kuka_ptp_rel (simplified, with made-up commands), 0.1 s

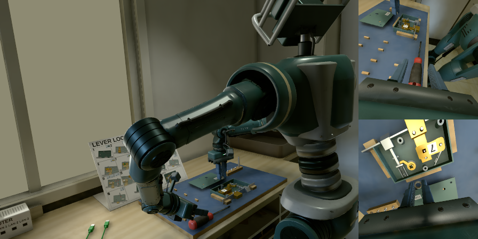R joints 52 18 -78 94 -126 91 80, 402 -26 68, 0 0 -100, 14 99 0, 17. L joints 31 82 -83 105 -26 45 -127, 260 254 77, 0 -86 -50, -100 -1 0, 50. Torso joints 487. Base. Camera -350 806 550, 76 -62 -19, -64 -77 -7

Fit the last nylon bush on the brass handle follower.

R: PTP_REL {A1 0.04, A2 0.75, A3 -1.51, A4 2.09, A5 -0.02, A6 -0.49, A7 -4.26}
R: GRIP(9.5)
L: PTP_REL {A1 0.00, A2 0.03, A3 -0.04, A4 0.03, A5 0.04, A6 -0.01, A7 -0.06}
